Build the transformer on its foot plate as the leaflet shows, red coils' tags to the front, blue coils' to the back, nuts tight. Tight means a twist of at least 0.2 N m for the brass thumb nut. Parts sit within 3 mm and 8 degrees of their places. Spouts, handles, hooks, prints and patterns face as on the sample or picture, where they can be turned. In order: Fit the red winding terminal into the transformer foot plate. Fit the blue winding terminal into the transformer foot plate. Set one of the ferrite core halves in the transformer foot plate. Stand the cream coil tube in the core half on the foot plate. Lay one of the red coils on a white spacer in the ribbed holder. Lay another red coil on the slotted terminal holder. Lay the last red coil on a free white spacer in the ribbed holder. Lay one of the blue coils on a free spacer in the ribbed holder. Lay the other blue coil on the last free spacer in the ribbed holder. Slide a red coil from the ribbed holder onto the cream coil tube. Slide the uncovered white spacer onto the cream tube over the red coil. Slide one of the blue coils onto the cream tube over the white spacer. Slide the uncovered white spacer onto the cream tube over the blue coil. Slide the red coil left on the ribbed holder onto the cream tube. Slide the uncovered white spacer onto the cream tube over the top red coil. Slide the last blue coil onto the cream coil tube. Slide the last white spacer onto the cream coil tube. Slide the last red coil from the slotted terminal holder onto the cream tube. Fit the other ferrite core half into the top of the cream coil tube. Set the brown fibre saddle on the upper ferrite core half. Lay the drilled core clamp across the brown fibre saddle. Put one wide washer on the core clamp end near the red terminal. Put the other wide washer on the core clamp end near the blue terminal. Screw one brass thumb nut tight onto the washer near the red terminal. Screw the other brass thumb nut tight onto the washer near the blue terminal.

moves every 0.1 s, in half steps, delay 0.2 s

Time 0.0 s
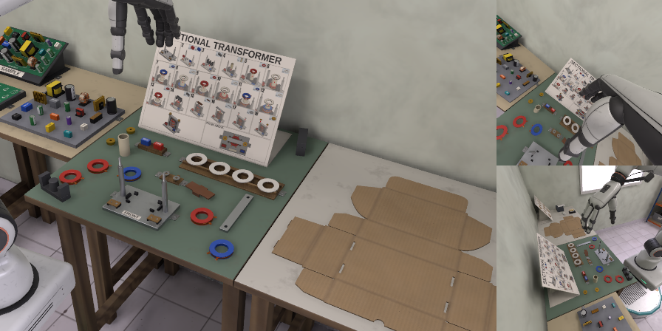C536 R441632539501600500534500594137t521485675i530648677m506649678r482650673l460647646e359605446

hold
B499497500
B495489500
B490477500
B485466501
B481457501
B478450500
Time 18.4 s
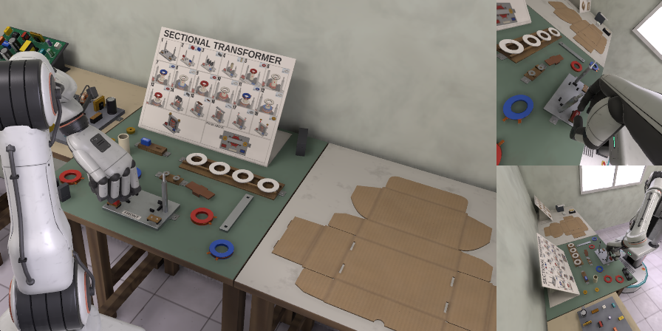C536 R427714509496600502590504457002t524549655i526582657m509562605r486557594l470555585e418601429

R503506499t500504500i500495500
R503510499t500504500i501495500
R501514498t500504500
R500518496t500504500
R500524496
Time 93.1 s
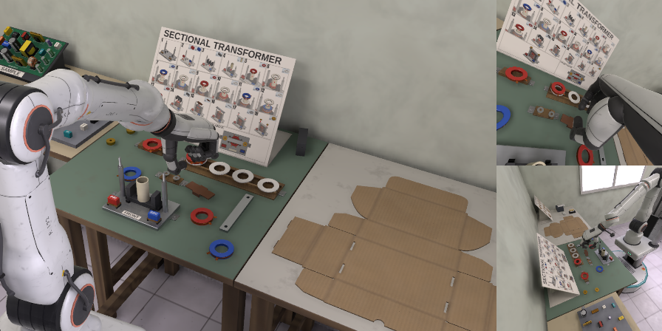C536 R472702526507599508563489577007t524547654i525587656m509562605r486558594l470556585e420599404

R511496466499480502500
R510496469500482500500
R509496471500482500500
R509496471499482502500
R512498470499480502500
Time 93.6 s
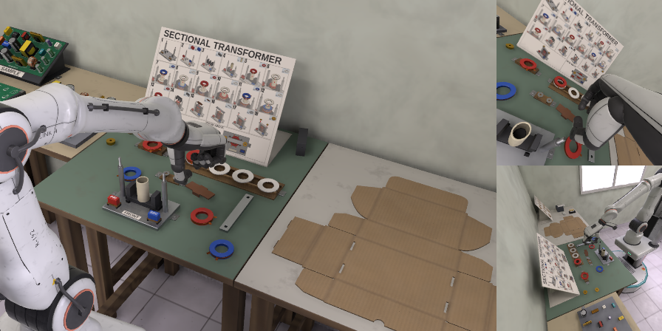C536 R475701517506599510548489587007t524547654i525587656m509562605r486558594l470556585e415600396

R510498469500480500500
R510498469500480500500
R510500468500480500500
R514508465500476500500
R513518460499474502500
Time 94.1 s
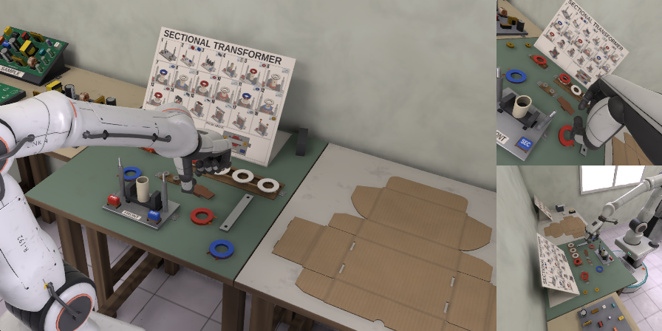C536 R478700509504599511531489594007t524547654i525587656m509562605r486557594l470556585e411600395

R513530460499474502500
R511552466500478500500
R509570476500484500500
R505562487
R502540494498498499500
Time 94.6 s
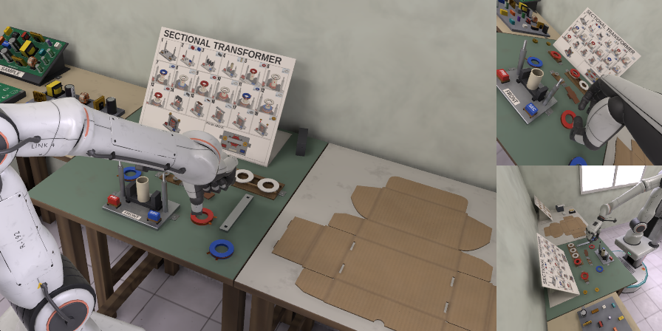C536 R481712500501599512510488599007t524547654i525587656m509562605r486558594l470556585e414599402

R501522498
R498512499
R498504499
hold
hold
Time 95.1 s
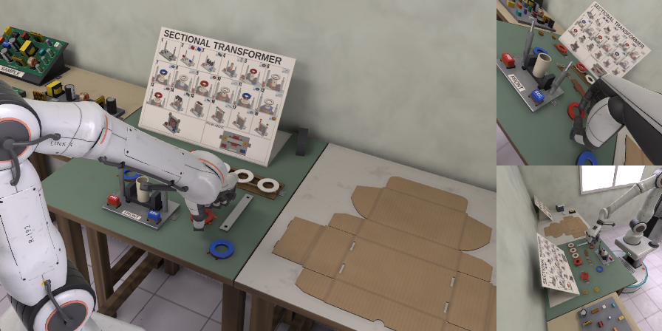C536 R481718499501599511509489599007t524547654i525587656m509562605r486557594l470556585e417599405

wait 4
R500500500
R499500502
hold
R500500500
hold
hold
R501504498
R500512494500504500500
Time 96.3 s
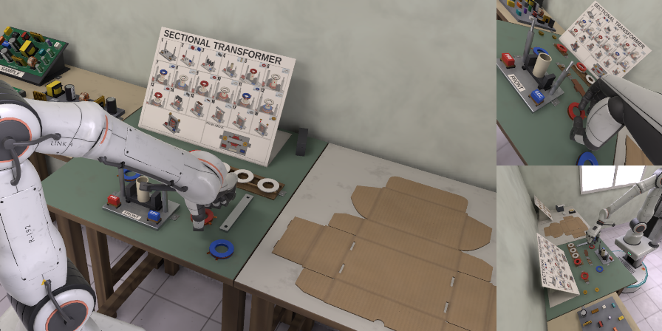C536 R481718499501599511509489599007t524547654i525587656m509562605r486558594l470556585e418599405

R500518494498506499500
R499520497
R500518500
R501514498
R501508498
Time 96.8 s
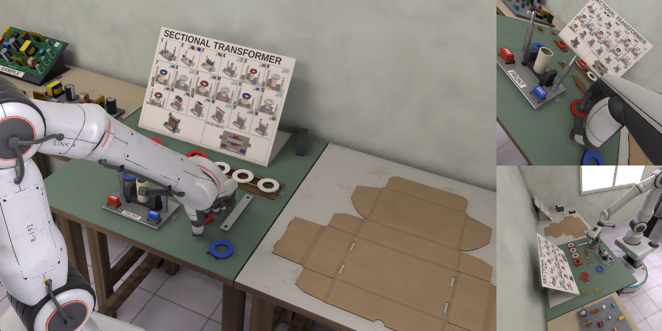C536 R481723499502599510512490599007t524547654i525587656m509562605r486558594l470556585e419599407

hold
Rt500499501
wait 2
Rt500504501i500496500
hold
Ri500496500
Rt500502501i500495500
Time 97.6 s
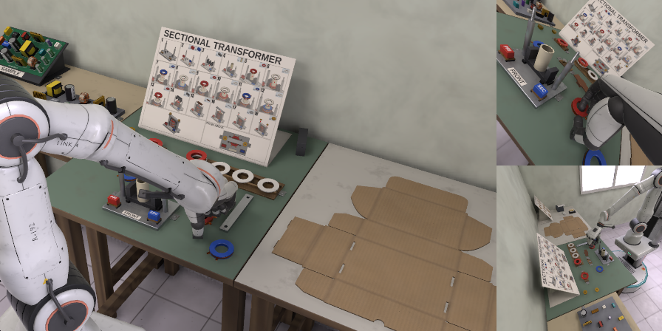C536 R481723498502599510512490599004t524549654i525586656m509562605r486557594l470556585e420599407

Rt500502501
Ri501495500
Rt500498500i500499499
Rt501505497i501493496m500500498r500500498l500500498
Rt502511494i503488493m500499495r500500496l500500496
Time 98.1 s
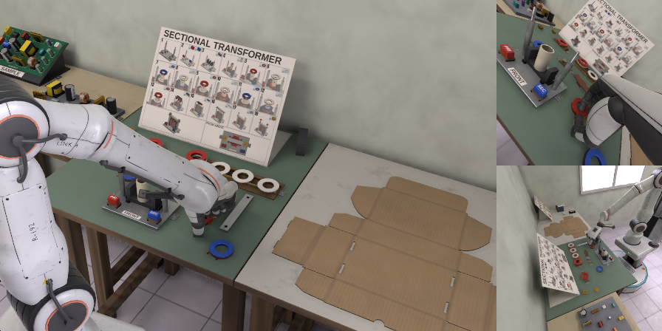C536 R481723498502599510512490599000t524552654i526581657m509562605r486557594l470556585e420599407

Rt502516492i503484491r500500496l501500496
Rm500500495r500500496l501501496
Rt503517492m500500495r500500496l501501496
Ri503484491r500500496
Rm500500496r500501496l500501497
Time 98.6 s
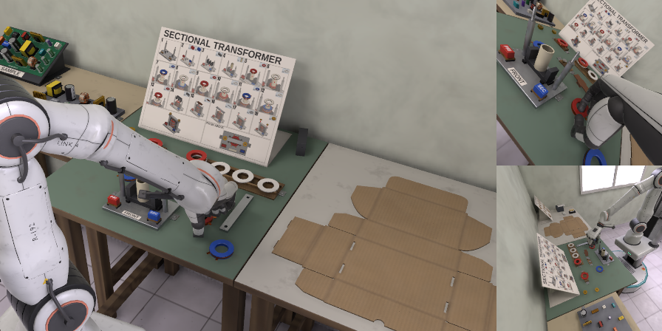C536 R481724499502599510512489599000t524552653i526580656m509561599r486557589l470556580e420599407

Rm500500496r500501496l500501497
hold
R500494500m500501496r499501496l500501497
R500480500
R503460508500504500500t503515493i503486492m500501497r499501497l500501498
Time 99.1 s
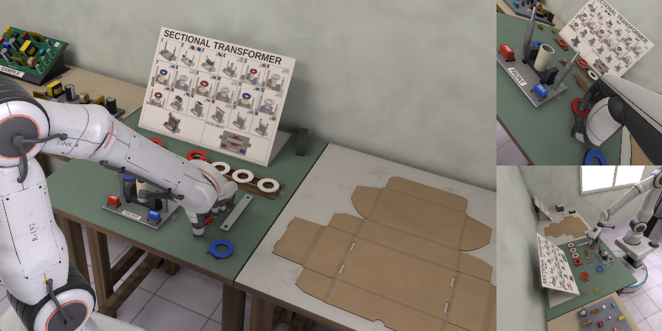C536 R481724498502599510512490599000t524552654i526580656m509561593r486558583l470558575e419599407

R509440516500512500500t502510496i502490495m500502498r500502498l500501498
R514444529500522500500t502508497i502492496m500502498
R518460541500530500500t502510496i502490495r500502499
R520480547500532500500t502511495i502489494
R520492542500530500500t502512494i502487493
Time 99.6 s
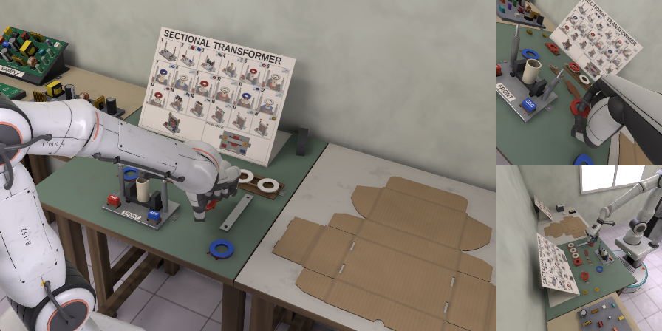C536 R483712503503599510524490597000t524553654i526580657m509564589r486560579l469559572e415599402

R517498539501526498500t503514493i503486492
R513500533501522498500t503516492i503484491
R511500526503518499500
R510500523503518499500t502517492i501483490
R508498523501516498500
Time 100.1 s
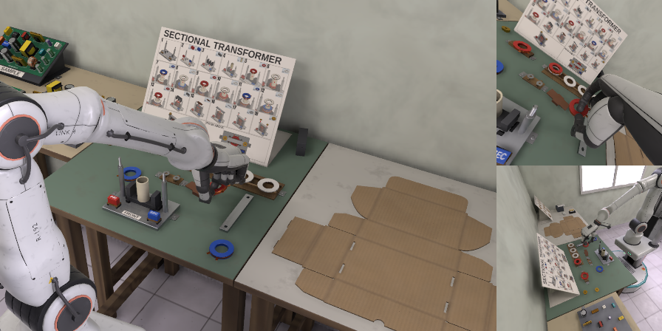C536 R488710514504600509547490588000t525553654i528580657m509564588r486561579l469560572e420599406

R508500523500516500500
R510500523500516500500
R510500523501516498500
R511500521501518498500
R513498527501520498500
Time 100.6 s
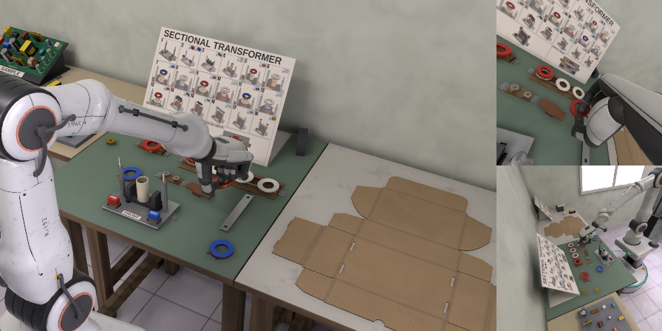C536 R491711521506600508560490579000t524553654i526580657m509564588r486561579l469560572e424599411

R519498535501524498500
R521498540501528498500
R523498545501532498500
R522498547503534499500t504517491
R522498547503534499500
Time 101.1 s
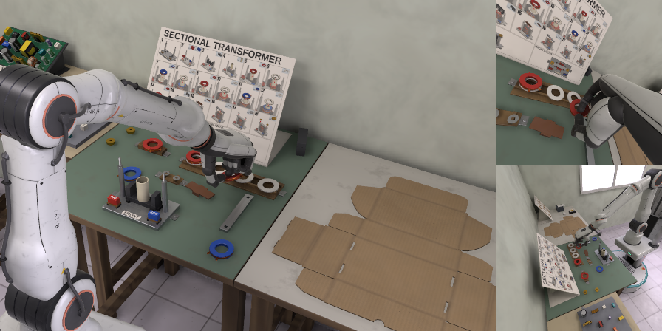C536 R496711530508599507576490564000t524553654i526580657m509564588r486561579l469560572e429600422

R518504541501530498500
R514514529501522498500
R507522516501512498500
R502520505
R500514500500502500500
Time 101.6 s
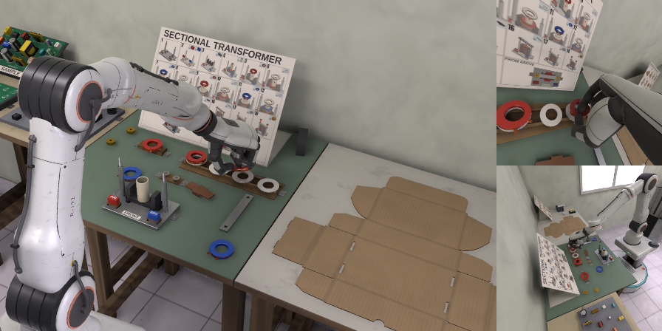C536 R501713541509599505590489542000t524553654i526580657m509564588r486561579l469560572e433603436

hold
hold
hold
hold
hold
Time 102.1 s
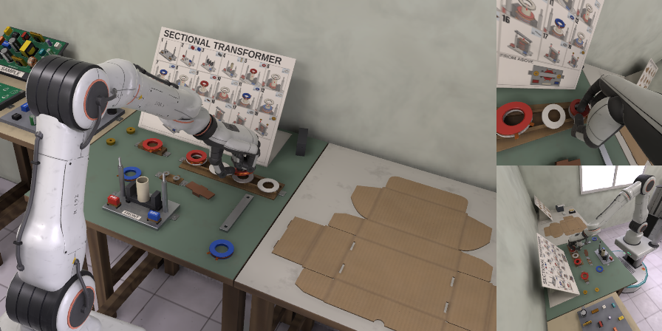C536 R501716541510599505591489540000t524553654i526580657m509564588r486561579l469560572e433604437

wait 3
R501498496
hold
hold
R500500496501500498500
R500502496
R500504496
R500506496
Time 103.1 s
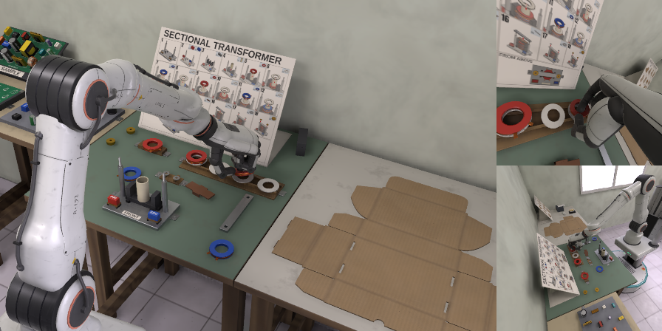C536 R501716541510599505591489541000t524553654i526580657m509564588r486561579l469560572e433604437

hold
hold
hold
Rt502509496i501491496
Rt499500500i500499500
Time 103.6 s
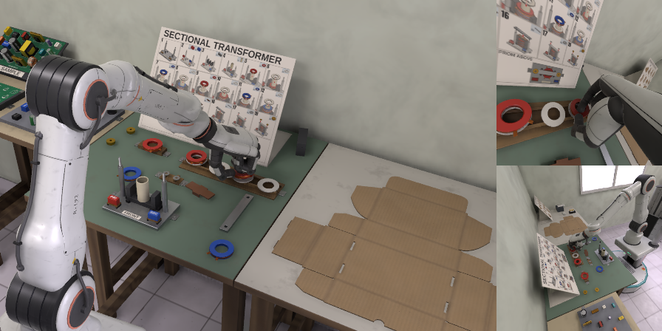C536 R501717540510599505591488540000t524553655i526580657m509564588r486561579l469560572e433604437

Rt500499500i500501500
Rt500498500i500502500
Rt500497500i500503500
Rt500495500i499505500m500499506r500499502l500499502
Rt500497500m500499508r500497508l501497507
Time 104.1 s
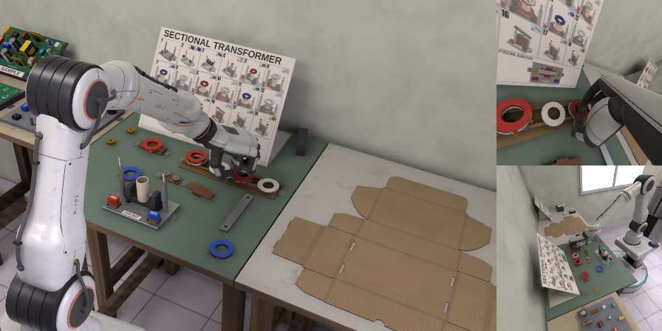C536 R501717540510599505591488540000t524552655i526581657m509564588r486561579l469560572e433604437

Ri500503499m500499508r500498506l501498505
Rt501500500i500501499m500499505r500497506l501498508
Rm500500503r500499507
R501492498m500500503l501499506
R501482498m500500503r500501505l500500503
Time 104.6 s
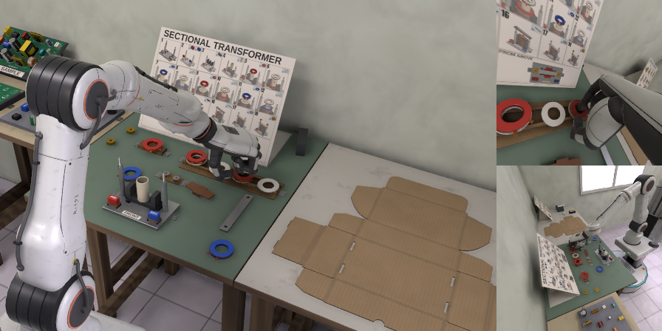C536 R501717540510599505591488540005t524548655i525586657m509562598r486557587l469556580e433604437

R501476498m500500503r500500503l501500502
R498478499m500500503
R498482499m500500503
R500486500m500500503
R501492498m500500503
